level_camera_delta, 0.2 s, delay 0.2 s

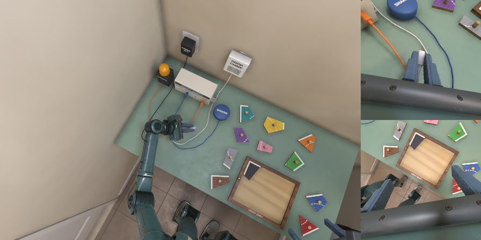R 399 708 -173, -11 90 42, 97 1 23, 110. L 46 988 204, 79 60 10, 13 0 -99, 12. Base. Camera 1044, -1 97 24, 100 1 0

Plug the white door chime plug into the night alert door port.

L479482541500475500488 B500500500
